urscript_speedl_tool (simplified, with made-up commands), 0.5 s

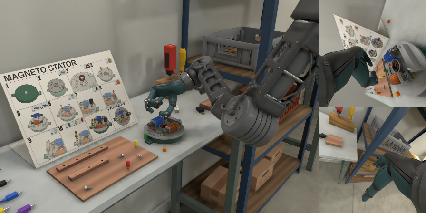R 541 360 1071, 0 100 0, -28 0 96, 96, tips 15 -12 123, 21 106 124, 4 106 125, -13 107 122. L -14 441 911, -38 67 -63, 89 9 -45, 9, tips 18 -29 106, 18 -64 108, 7 -43 74, -10 -40 66. Base. Camera 529, 0 41 91, 100 -1 0

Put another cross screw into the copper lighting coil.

right: speedl(in_tool([0.000, 0.000, 0.000, 0.00, 0.00, 0.00]), a=5)
right: rq_move(0)
right: set_thumb([0.000, 0.000, 0.000])
right: set_index([0.000, 0.000, 0.000])
right: set_middle([0.000, 0.000, 0.000])
right: set_ring([0.000, 0.000, 0.000])
left: speedl(in_tool([-0.058, 0.013, 0.060, -0.37, 0.45, -0.33]), a=5)
left: rq_move(229)
left: set_thumb([0.000, 0.000, 0.000])
left: set_index([0.000, 0.000, 0.000])
left: set_middle([0.000, 0.000, 0.000])
left: set_ring([0.000, 0.000, 0.000])
set_base([0.000, 0.000, 0.000])
